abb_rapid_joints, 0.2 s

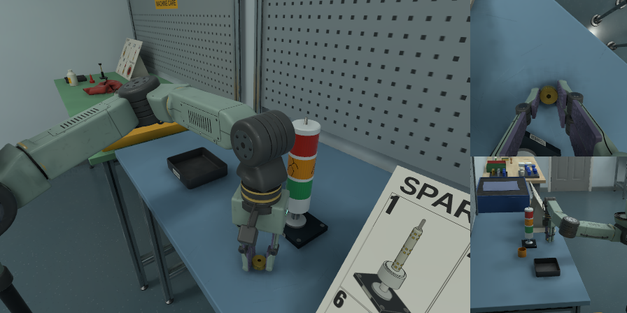R joints -36 103 84 106 76 92 57, 680 -150 21, 1 0 -100, -79 62 0, 26. Torso joints 602. Base. Camera 536 -465 429, 27 83 -49, 95 -32 -2
MoveAbsJ [-36.2,102.8,83.7,106.2,76.2,92.2,57.2], vmax, fine, tool0;
g_MoveTo 26.1;
Set_torso [602.1];
Set_base [0.0,0.0,0.0];

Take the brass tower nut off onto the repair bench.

MoveAbsJ [-36.3,102.8,83.8,106.3,76.3,92.2,57.2], vmax, fine, tool0;
g_MoveTo 40.3;
Set_base [-0.1,0.0,0.0];
